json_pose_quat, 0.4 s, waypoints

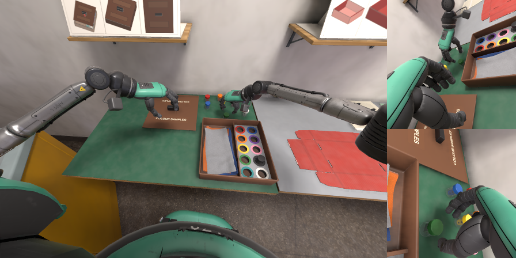R 650 -97 85, 19 -6 -98, 47 88 4, 43, tips 15 18 125, 24 76 126, 7 76 126, -10 40 66, -21 39 59. L 455 163 227, 13 -20 -97, -54 81 -24, 50, tips 15 -14 124, 21 -79 126, 4 -79 125, -13 -79 122, -28 -82 109. Base. Head 8 46. Camera 120 11 560, 62 10 -78, 14 -99 -1
{"right": {"position": [0.650, -0.097, 0.085], "rotation": [0.101, 0.244, 0.964, -0.004], "gripper": 0.043, "thumb": [0.015, 0.018, 0.125], "index": [0.024, 0.076, 0.126], "middle": [0.007, 0.076, 0.126], "ring": [-0.010, 0.040, 0.066], "little": [-0.021, 0.039, 0.059]}, "left": {"position": [0.455, 0.163, 0.227], "rotation": [0.033, -0.286, 0.951, -0.115], "gripper": 0.050, "thumb": [0.015, -0.014, 0.124], "index": [0.021, -0.079, 0.126], "middle": [0.004, -0.079, 0.125], "ring": [-0.013, -0.079, 0.122], "little": [-0.028, -0.082, 0.109]}, "base": [0.000, 0.000, 0.000], "head": [0.140, 0.803]}

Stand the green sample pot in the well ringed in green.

{"right": {"position": [0.656, -0.094, 0.045], "rotation": [0.104, 0.241, 0.965, -0.003], "thumb": [0.015, 0.019, 0.125], "middle": [0.007, 0.076, 0.125], "little": [-0.021, 0.039, 0.060]}, "left": {"index": [0.021, -0.080, 0.126], "ring": [-0.013, -0.080, 0.122]}, "head": [0.141, 0.803]}
